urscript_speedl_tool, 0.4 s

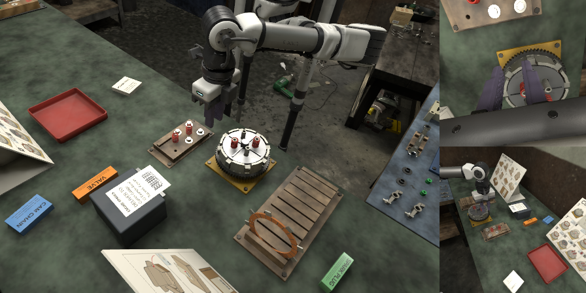R 19 476 520, 0 100 0, 62 0 78, 24. Base. Camera 610, 5 74 67, 100 -7 0

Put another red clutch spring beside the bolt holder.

speedl(in_tool([-0.196, 0.091, 0.014, 0.00, 0.00, 0.00]), a=5)
rq_move(198)
set_base([0.000, 0.000, 0.000])
